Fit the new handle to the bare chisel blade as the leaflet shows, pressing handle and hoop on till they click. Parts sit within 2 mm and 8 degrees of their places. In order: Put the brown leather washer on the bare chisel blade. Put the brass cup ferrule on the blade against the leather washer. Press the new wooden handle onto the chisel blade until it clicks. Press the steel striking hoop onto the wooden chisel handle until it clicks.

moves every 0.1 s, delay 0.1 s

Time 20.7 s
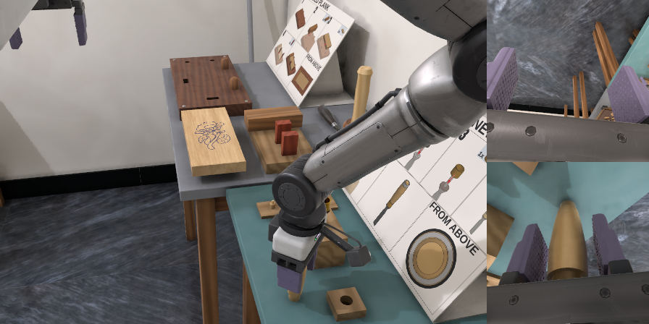C532 R521642392500600500453500412043e560531360 L418562444500600500598500520094e345529411

R500500500500500500466
R500500500
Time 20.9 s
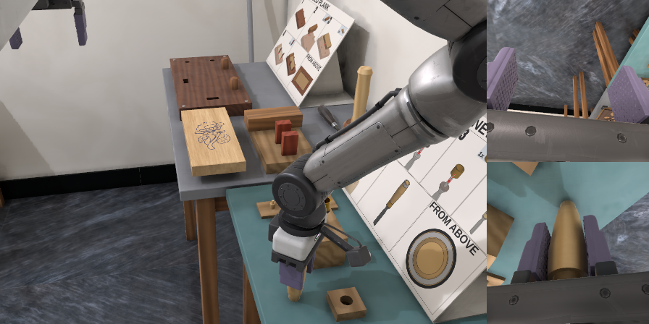C532 R521642392500600500453500412032e560531360 L418562444500600500598500520094e345529411

hold
hold
hold
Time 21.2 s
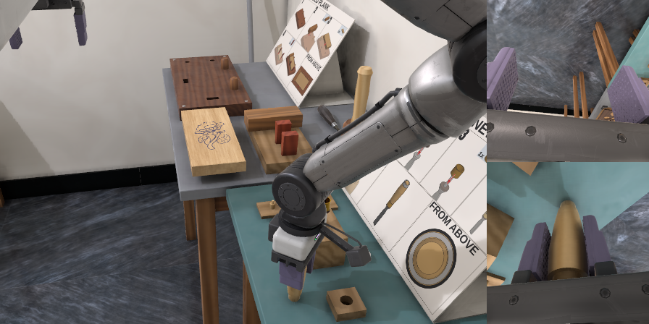C532 R521642392500600500453500412031e560531360 L418562444500600500598500520094e345529411

R501493501
R501484502
R504470508
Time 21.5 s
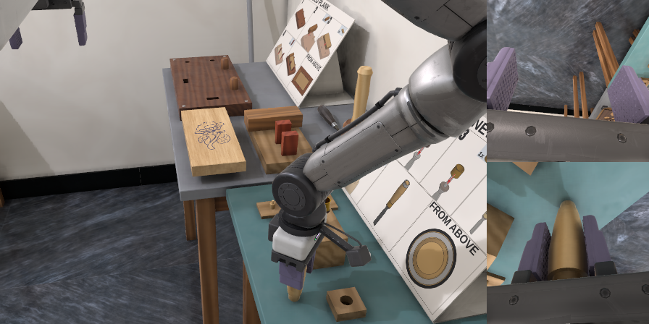C532 R521641392500600500453500412031e560531360 L418562444500600500598500520094e345529411

R507460513
R511454521
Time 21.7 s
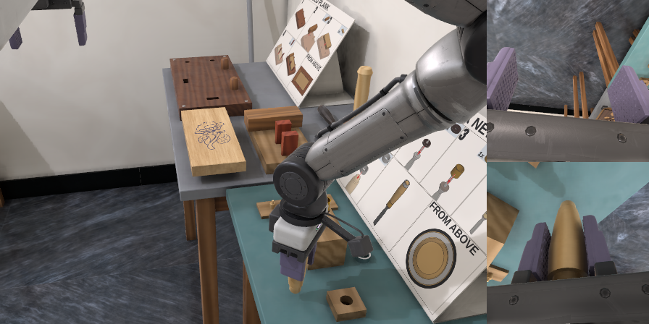C532 R522636393500600501453500412031e562526361 L418562444500600500598500520094e345529411

R513453527
R515455533
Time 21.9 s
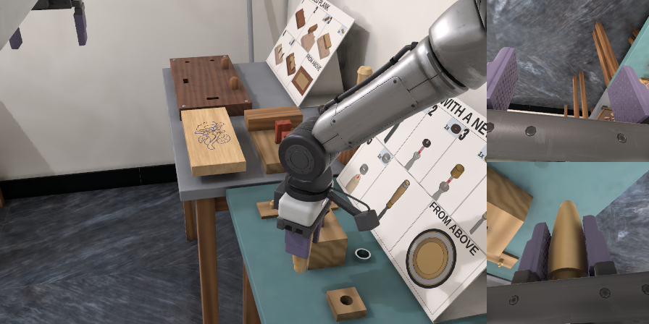C532 R524626397500600501452501412031e566517365 L418562444500600500598500520094e345529411

R516457535
R517459537
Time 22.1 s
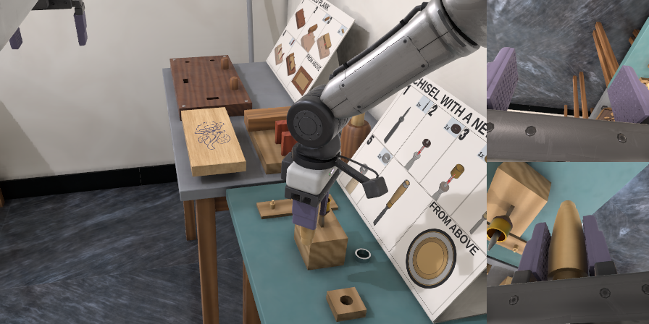C532 R527617404500600501453501412031e568508370 L418562444500600500598500520094e345529411

R518463537
R515477532
